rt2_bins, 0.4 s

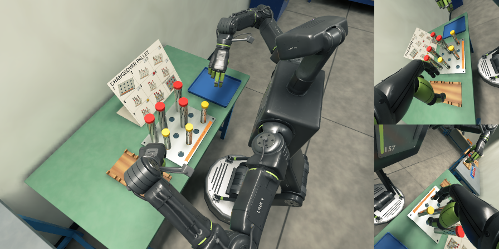R 308 -100 305, 0 1 -100, -12 99 1, 49, tips 15 14 124, 24 79 125, 7 79 125, -10 41 66, -22 39 60. L 353 387 336, 0 0 -100, -42 91 -1, 52, tips 15 -14 124, 24 -80 125, 6 -80 125, -10 -40 66, -22 -39 59. Base. Camera 164 597 977, 23 -51 -83, -92 -40 0

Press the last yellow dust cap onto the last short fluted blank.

0 116 113 153 128 128 128 122 128 128 128 128 128 128 128 128 128 128 128 128 128 128 128 128 128 128 128 128 128 117 128 128 128 128 128 128 128 128 128 128 128 128 128 128 128 128 128 128
